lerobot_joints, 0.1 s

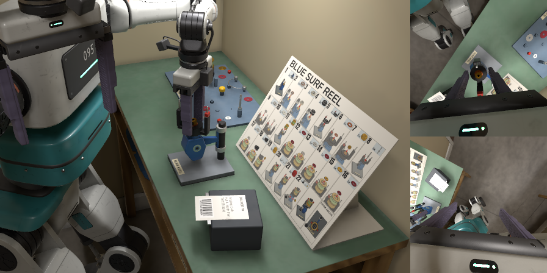R joints 162 62 -108 116 142 -115 101, 243 -278 405, 0 0 -100, -63 -78 0, 128. L joints 85 42 -77 128 93 -100 -105, 335 145 144, -1 1 -100, 18 98 1, 60. Torso joints 321. Base. Camera 552 -786 757, -16 81 -56, 98 20 1
{"right_j1.pos": 162.3, "right_j2.pos": 61.6, "right_j3.pos": -108.2, "right_j4.pos": 116.1, "right_j5.pos": 142.4, "right_j6.pos": -115.4, "right_j7.pos": 100.5, "right_grip.pos": 100, "left_j1.pos": 85.1, "left_j2.pos": 42.4, "left_j3.pos": -76.8, "left_j4.pos": 127.7, "left_j5.pos": 93.5, "left_j6.pos": -100.4, "left_j7.pos": -105.4, "left_grip.pos": 47, "t1.pos": 321.1, "forward.pos": 0.0, "left.pos": 0.0, "turn_left.pos": 0.0}

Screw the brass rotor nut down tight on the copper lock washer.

{"right_j1.pos": 162.3, "right_j2.pos": 61.6, "right_j3.pos": -108.2, "right_j4.pos": 116.1, "right_j5.pos": 142.4, "right_j6.pos": -115.4, "right_j7.pos": 100.5, "right_grip.pos": 100, "left_j1.pos": 85.1, "left_j2.pos": 42.4, "left_j3.pos": -76.8, "left_j4.pos": 127.7, "left_j5.pos": 93.5, "left_j6.pos": -100.4, "left_j7.pos": -105.4, "left_grip.pos": 36, "t1.pos": 321.0, "forward.pos": 0.0, "left.pos": 0.0, "turn_left.pos": 0.0}
